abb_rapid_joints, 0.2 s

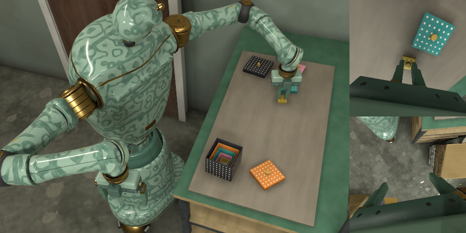R joints 141 74 -112 123 -114 118 -112, 418 -339 190, 0 1 -100, 87 50 1, 110. L joints 90 75 -83 100 116 -100 4, 492 440 37, 1 0 -100, 79 61 1, 20. Torso joints 206. Camera 927 -596 1121, -48 46 -74, 74 67 -7
T_ROB_R: MoveAbsJ [141.0,74.2,-111.8,123.3,-114.2,117.8,-111.6], vmax, fine, tool0;
T_ROB_R: g_MoveTo 110.0;
T_ROB_L: MoveAbsJ [90.4,74.6,-83.4,99.7,115.6,-100.4,4.1], vmax, fine, tool0;
T_ROB_L: g_MoveTo 20.2;
Set_torso [206.1];

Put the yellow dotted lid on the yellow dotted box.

T_ROB_L: MoveAbsJ [90.3,74.7,-83.4,99.9,115.5,-100.2,4.1], vmax, fine, tool0;
